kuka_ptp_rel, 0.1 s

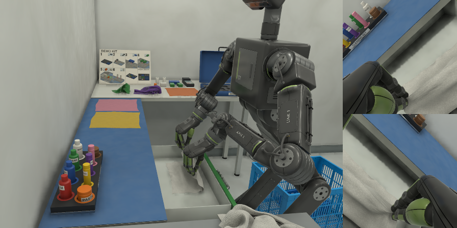R joints 18 31 -68 131 -4 -91 65, 307 -62 792, -1 0 -100, 99 12 -1, 0, tips 13 40 126, 22 50 125, 4 51 127, -13 47 122, -28 48 109. L joints 22 46 -70 134 0 -82 70, 316 125 789, 1 1 -100, -99 12 -1, 0, tips 14 -39 125, 21 -48 125, 4 -48 126, -13 -47 122, -28 -49 109. Torso joints 432. Base. Camera 577 1028 1321, -18 -93 -32, -98 17 5

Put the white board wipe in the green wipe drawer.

R: PTP_REL {A1 0.03, A2 0.01, A3 0.14, A4 -0.93, A5 0.12, A6 0.93, A7 -0.04}
L: PTP_REL {A1 0.21, A2 -0.33, A3 0.15, A4 -1.18, A5 0.25, A6 0.81, A7 -0.22}
L: GRIP(0.2)
